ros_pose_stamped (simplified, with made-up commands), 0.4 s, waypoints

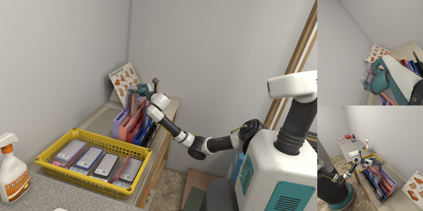R 598 -509 1184, 97 -14 -20, -13 -99 9, 39, tips 15 21 123, 21 42 63, 4 107 126, -10 38 59, -21 38 54. Base. Camera 339 554 1650, 9 -89 -45, -98 -16 13
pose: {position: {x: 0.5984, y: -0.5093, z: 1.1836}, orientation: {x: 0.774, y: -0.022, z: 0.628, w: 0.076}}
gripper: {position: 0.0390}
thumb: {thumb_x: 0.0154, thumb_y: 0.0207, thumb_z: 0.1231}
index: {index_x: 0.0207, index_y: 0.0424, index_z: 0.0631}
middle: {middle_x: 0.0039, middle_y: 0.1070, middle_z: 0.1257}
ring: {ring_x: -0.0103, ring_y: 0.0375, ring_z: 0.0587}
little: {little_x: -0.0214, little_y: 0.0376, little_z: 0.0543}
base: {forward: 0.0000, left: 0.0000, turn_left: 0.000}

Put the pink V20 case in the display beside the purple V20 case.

pose: {position: {x: 0.5976, y: -0.5089, z: 1.1726}, orientation: {x: 0.774, y: -0.021, z: 0.628, w: 0.076}}
gripper: {position: 0.0244}
thumb: {thumb_x: 0.0160, thumb_y: 0.0282, thumb_z: 0.1225}
index: {index_x: 0.0207, index_y: 0.0430, index_z: 0.0630}
middle: {middle_x: 0.0044, middle_y: 0.0990, middle_z: 0.1272}
ring: {ring_x: -0.0102, ring_y: 0.0378, ring_z: 0.0591}
little: {little_x: -0.0206, little_y: 0.0374, little_z: 0.0544}
base: {forward: 0.0000, left: 0.0002, turn_left: 0.000}
